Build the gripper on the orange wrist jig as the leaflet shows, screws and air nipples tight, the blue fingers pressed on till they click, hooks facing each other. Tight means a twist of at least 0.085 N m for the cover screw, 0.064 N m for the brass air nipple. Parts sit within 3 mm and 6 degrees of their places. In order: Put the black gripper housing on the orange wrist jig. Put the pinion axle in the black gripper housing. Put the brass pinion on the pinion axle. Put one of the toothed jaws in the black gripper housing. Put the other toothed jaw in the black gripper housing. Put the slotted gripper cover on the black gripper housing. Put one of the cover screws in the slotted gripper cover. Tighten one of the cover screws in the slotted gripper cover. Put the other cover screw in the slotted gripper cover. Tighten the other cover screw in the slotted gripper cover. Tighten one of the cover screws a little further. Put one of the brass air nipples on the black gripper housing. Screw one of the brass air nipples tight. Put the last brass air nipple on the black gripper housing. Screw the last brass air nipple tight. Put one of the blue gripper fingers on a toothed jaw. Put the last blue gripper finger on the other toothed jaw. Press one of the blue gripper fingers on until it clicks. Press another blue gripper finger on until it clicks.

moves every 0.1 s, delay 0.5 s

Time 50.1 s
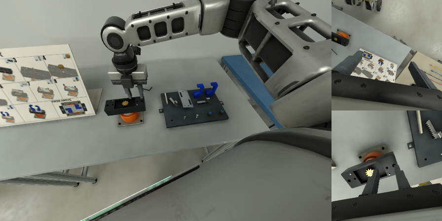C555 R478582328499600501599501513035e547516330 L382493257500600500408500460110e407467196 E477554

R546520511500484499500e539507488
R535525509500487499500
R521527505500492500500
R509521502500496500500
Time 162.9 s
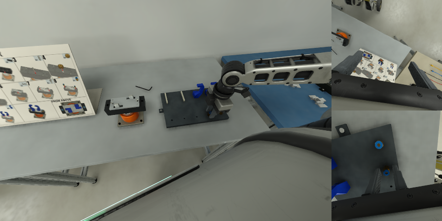C555 R551607323500600500517500401027e614528296 L383493257500600500408500460110e407468196 E477554

hold
R499494500500499500500
R496483501500497500500
R487473501500489500500
R473471501500475500500
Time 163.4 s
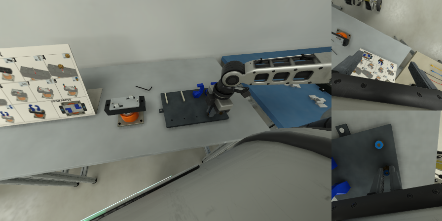C555 R551607323500600500517500401013e614528296 L383493257500600500408500460110e407468196 E477554

R461474502500461500500
R455479502500452500500e468483538
R453483502500449500500e463481538
R453486502500448500500e459483535
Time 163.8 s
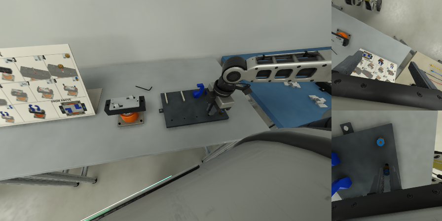C555 R549601323500600500524500403013e613527297 L383493257500600500408500460110e407468196 E477554

R452487502500447501500e456487531
R452487502500447501500e457487526
R452487502500448501500
R452486502500448500500
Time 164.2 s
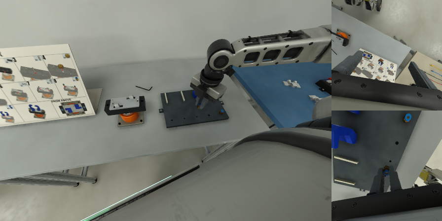C555 R529591324501600500584499445013e600521312 L383493257500600500408500460110e407468196 E477554

R453486502500447500500
R453487502500447501500e455494512
R452488502500448501500e455495509
R451489502500451500500e453497506
